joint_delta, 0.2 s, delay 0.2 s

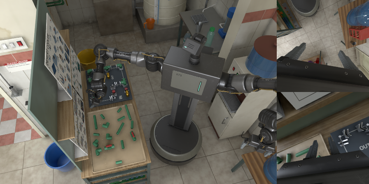R joints 84 91 -110 112 -62 -42 -5, 340 -669 111, 21 -49 -85, -92 -39 -1, 35. L joints -20 133 23 115 -69 35 138, 419 446 399, 0 0 -100, 0 100 0, 110. Torso joints 814. Camera 1038 70 1549, -53 -25 -81, -38 92 -3

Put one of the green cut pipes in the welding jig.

R532319484445370530719500 L499499500501501499501500 T501
